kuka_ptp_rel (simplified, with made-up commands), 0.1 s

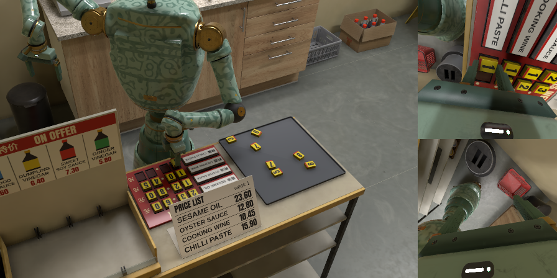R joints 22 125 -21 138 -89 77 -170, 273 -388 1100, 0 0 -100, 0 -100 0, 110. L joints 24 28 -41 115 89 -140 -126, 361 170 846, -1 1 -100, 76 65 0, 39. Torso joints 369. Base. Camera 1574 554 2140, -72 -15 -68, -22 97 3

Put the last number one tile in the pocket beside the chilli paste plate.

L: PTP_REL {A1 -0.15, A2 -0.27, A3 -0.01, A4 -0.36, A5 -0.66, A6 0.40, A7 -0.51}
L: GRIP(0.3)
